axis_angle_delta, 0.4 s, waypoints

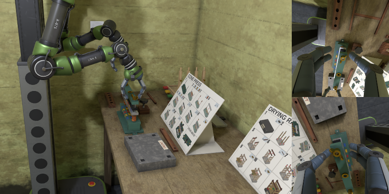R 339 -188 202, 0 0 -100, -99 16 0, 44, tips 0 -32 146, 12 30 147, -12 30 147. L 329 103 262, 0 0 -100, 100 9 0, 44, tips 0 31 145, 12 -30 147, -12 -30 146. Base. Camera 55 -1466 700, 25 90 -36, 97 -25 5

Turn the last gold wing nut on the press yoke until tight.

right position: -4.0 0.7 -0.1; rotation: -0.72 -0.47 -0.50 0.2; gripper: 4.5; thumb: 0.0 -0.1 0.0; index: 0.0 0.0 0.0; middle: 0.0 0.1 0.0
left position: -0.1 0.0 0.0; gripper: 4.4; thumb: 0.0 0.0 0.0; index: 0.0 0.0 0.0; middle: 0.0 0.0 0.0
base: 0.0 0.0 0.0
